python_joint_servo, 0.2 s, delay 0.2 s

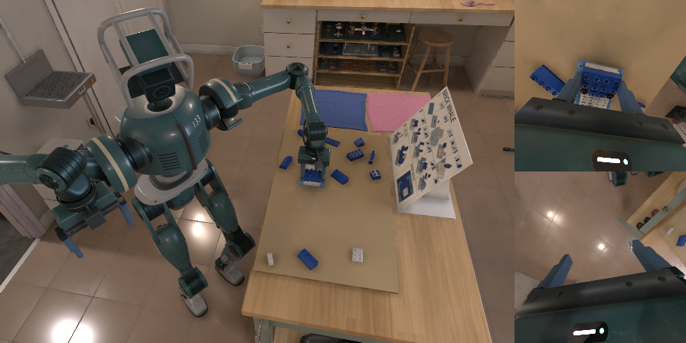R joints -5 126 34 102 -47 104 -150, 338 -341 378, 0 0 -100, 0 100 0, 110. L joints 84 83 -92 121 -95 83 -16, 353 367 57, 1 1 -100, -81 -58 -1, 63. Torso joints 392. Base. Camera 913 -365 1008, -54 45 -71, 68 74 -5
right.servo_j([-0.089, 2.207, 0.595, 1.772, -0.828, 1.823, -2.615])
right.gripper.move(0.110)
left.servo_j([1.458, 1.453, -1.600, 2.112, -1.661, 1.456, -0.286])
left.gripper.move(0.063)
torso.move(0.392)
base.move(0.000, 0.000, 0.000)

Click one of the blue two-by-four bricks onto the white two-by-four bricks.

right.servo_j([-0.097, 2.216, 0.598, 1.764, -0.825, 1.821, -2.617])
left.servo_j([1.433, 1.444, -1.618, 2.097, -1.682, 1.421, -0.288])
left.gripper.move(0.053)
torso.move(0.391)
